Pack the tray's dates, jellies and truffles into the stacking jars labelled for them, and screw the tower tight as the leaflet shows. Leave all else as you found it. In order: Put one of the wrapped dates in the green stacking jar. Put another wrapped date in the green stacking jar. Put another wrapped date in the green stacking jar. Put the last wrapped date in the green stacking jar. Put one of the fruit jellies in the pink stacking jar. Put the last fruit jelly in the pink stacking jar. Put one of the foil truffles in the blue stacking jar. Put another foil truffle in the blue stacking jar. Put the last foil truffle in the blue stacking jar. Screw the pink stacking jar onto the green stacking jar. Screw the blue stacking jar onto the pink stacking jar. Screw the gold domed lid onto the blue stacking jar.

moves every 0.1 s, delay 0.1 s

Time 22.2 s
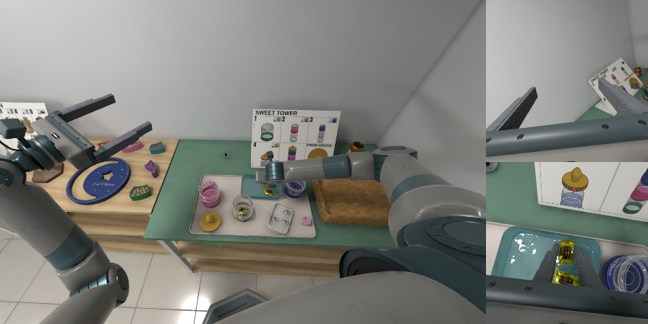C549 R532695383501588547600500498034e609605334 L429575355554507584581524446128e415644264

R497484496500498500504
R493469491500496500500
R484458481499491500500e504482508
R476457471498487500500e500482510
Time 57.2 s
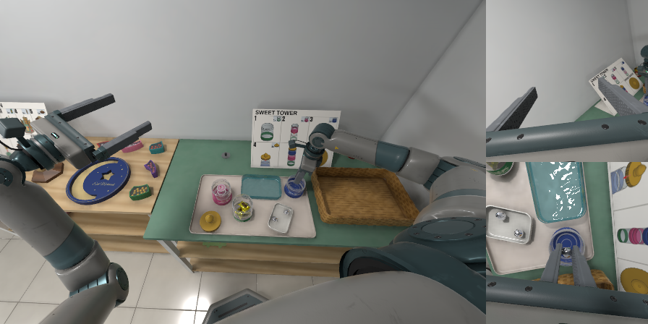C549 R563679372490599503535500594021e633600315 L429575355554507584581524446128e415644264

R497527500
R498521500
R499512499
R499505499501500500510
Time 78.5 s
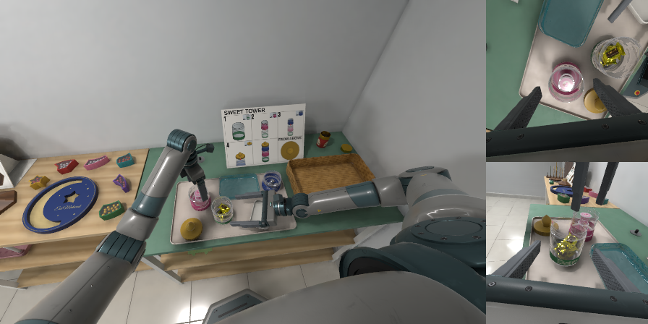C549 R492681338408537511512500599108e624609318 L454671355500600500562501422108e423633282

R475499494500494499500 L471499486500495500500e473499489 B500500475
R474498494500494500500 L471499486500494499500e473500488 B500500475
R474499493500494500500 L470500485500493499500e474500488 B500500474
R474499493500494500500 L471500484500494500500e475500487 B500500475
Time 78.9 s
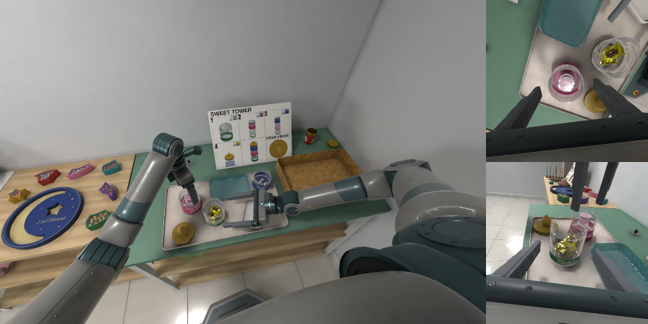C549 R482681336407537504504500600108e615609326 L443671351500600501568501427108e411634277

R474499492500493500500 L471499484500494500500e475499487 B500500474
R474499492500493499500 L472499483499494500500e476499486 B500500474
R474499491500494499500 L472499483500494500500e477499485 B500500474
R474499491500494499500 L472499482500494500500e478499484 B500500475
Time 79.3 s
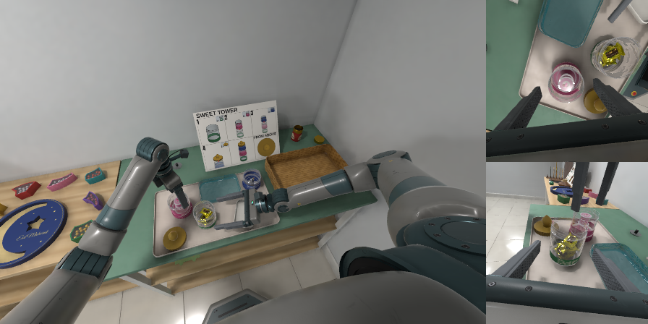C549 R474681334407537497496500600108e606608333 L434671345500600500573500432108e403634271

R475499490500494500500 L473499482500494500500e478499483 B500500475
R475498490500494500500 L473499482500494500500e479499484 B500500475
R476499490500494500500 L474499482499494500500e481499484 B500500475
R477499490500494500500 L475499482500494500500e482500483 B500500476
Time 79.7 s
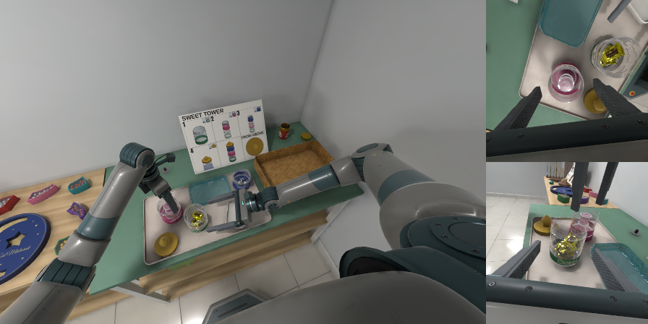C549 R465681331408537490489500599108e597607339 L425671339500600501578501437108e395634265

R478499490501494500500 L476499482500494500500e483500483 B500500477
R479499489500494500500 L477500481500494500500e483500482 B500500477
R479499489500495500500 L478499482500495500500 B500500478
R480499490500495500500 L479499482500495500500 B500500479
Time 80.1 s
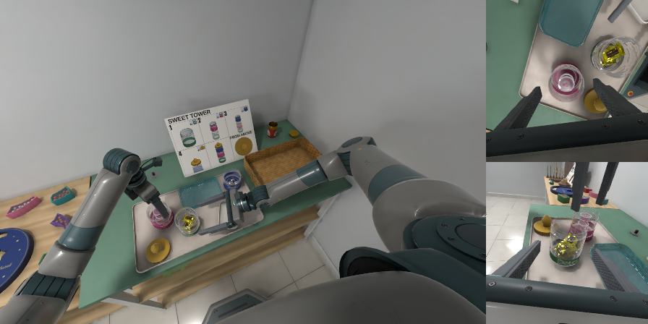C549 R458681328408537484483500599108e588606344 L417671334500600501582501442108e390634259

R481499490500495500500 L481499483500495500500 B500500480
R483499490501495500500 L482500483499495500500 B500500481
R484499490500496499500 L484499485499496500500 B500500482
R485499491500496499500 L485499485500496500500e488498487 B500500484
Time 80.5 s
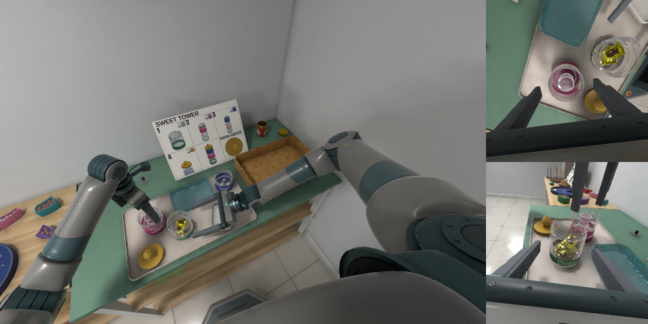C549 R452681325409537479477500597108e579604347 L410671329500600501585500448108e386634253

R487499492500496500500 L486499486500497500500 B500500485
R488500491 L487499487500497500500 B500500486
R489499492501497500500 L489499488500497500500 B500500487
R490499493500497500500 L491499489500497500500 B500500489
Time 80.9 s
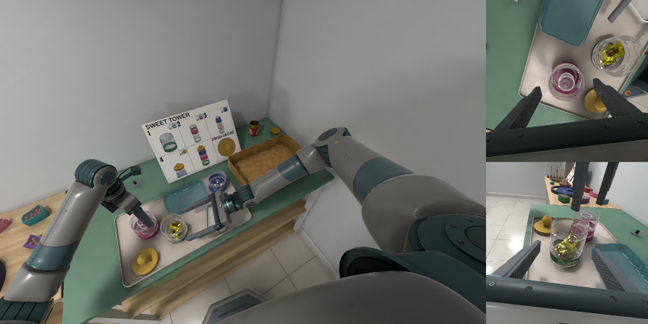C549 R446681322411537475473500596108e572603349 L405671324500600500587500451108e382634247

R492499494 L492499490500497500500 B500500490
R493499494500498500500 L493499492 B500500492
R494499495 L494499493 B500500493
R496499496 L495499494500499500500 B500500495
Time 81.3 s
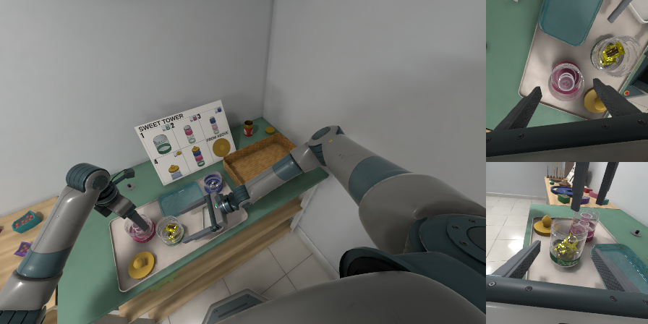C549 R444681320411537472470500595108e568602350 L402671321500600500589500454108e381634244

R498499497500499500500 L496500496 B500500496
hold
R499499499
hold
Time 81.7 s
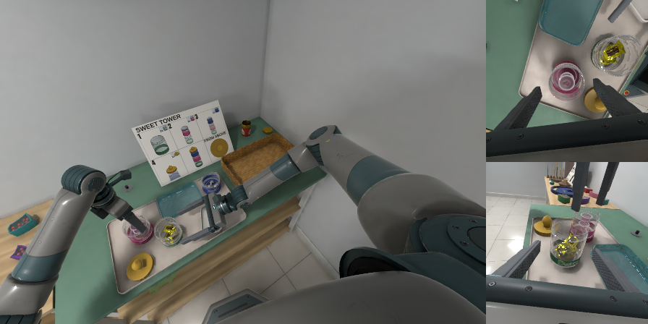C549 R442681320412537471469500595108e566602351 L400671319500600500589500455108e380634242

hold
hold
R491503496 L501502499500509500500
R482507493 L501505499500517500500
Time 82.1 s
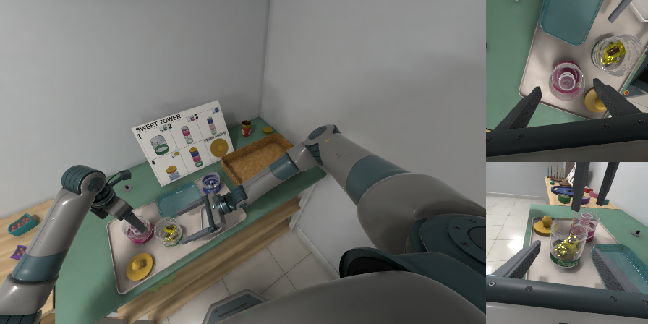C549 R442681320412537471469500595108e565602350 L400671319500600500588500453108e380634242

R475510491 L500512499500521500500
R475510491 L500517499500519500500
R476509492 L501522499500512500500
R478508492 L501524499
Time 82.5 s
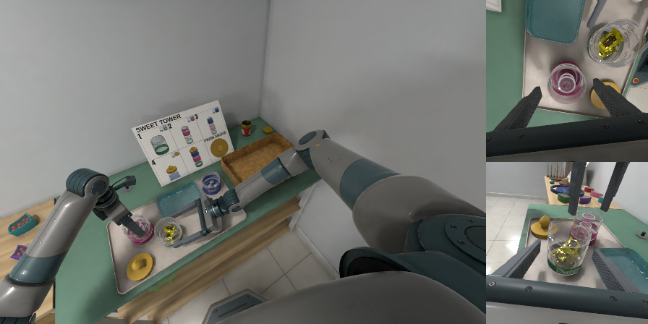C549 R434685317412537471468500595108e559605349 L401676319500600500577500436108e378633241

R482507493 L501522499
R487505494 L501517499
R493503496 L501510499
R497501498500500500460 L501504500500500500460
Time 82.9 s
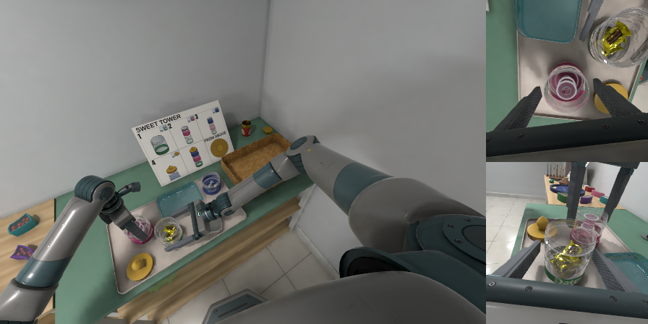C549 R427687315412537471468500595108e552609347 L401684319500600500575500434108e379635239

R500500499500500500460 L501500500500500500460
R501499499500500500460 L501499500500500500460
R501499499500500500490 L501499499500500500490
R501499499500500500490 L501496499500500501490
R501499499500500500490 L501483499500500501490
